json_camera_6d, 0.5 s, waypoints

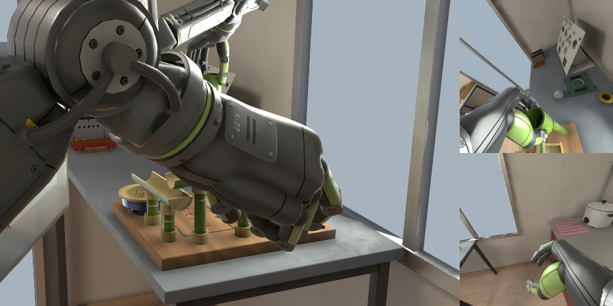R 26 45 532, 0 57 82, 100 3 -2, 34, tips 15 22 125, 24 71 126, 6 71 126, -10 40 66, -21 39 59. L -41 -177 1606, 4 95 32, 71 20 -68, 41, tips 14 -18 124, 21 -74 126, 4 -75 125, -13 -68 122, -27 -71 109. Base. Camera 582, 2 -96 -27
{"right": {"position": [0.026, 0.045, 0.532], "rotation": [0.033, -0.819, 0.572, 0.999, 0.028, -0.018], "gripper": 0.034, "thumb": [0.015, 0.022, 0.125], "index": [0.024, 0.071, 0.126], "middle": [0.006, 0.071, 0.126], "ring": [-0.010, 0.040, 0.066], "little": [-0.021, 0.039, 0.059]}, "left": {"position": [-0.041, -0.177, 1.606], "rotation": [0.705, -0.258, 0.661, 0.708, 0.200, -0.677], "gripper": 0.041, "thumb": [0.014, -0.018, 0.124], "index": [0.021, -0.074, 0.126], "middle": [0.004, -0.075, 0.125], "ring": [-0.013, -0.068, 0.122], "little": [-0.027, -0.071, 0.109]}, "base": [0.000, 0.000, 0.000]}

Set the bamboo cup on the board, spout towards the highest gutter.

{"right": {"position": [0.026, 0.045, 0.532], "rotation": [0.033, -0.820, 0.572, 0.999, 0.027, -0.018], "gripper": 0.034, "thumb": [0.015, 0.022, 0.125], "index": [0.024, 0.071, 0.126], "middle": [0.006, 0.071, 0.125], "ring": [-0.010, 0.040, 0.066], "little": [-0.022, 0.039, 0.059]}, "left": {"position": [-0.043, -0.174, 1.611], "rotation": [0.692, -0.260, 0.673, 0.721, 0.197, -0.665], "gripper": 0.026, "thumb": [0.016, -0.027, 0.123], "index": [0.021, -0.070, 0.125], "middle": [0.004, -0.070, 0.124], "ring": [-0.013, -0.068, 0.122], "little": [-0.027, -0.071, 0.109]}, "base": [0.000, 0.000, 0.000]}
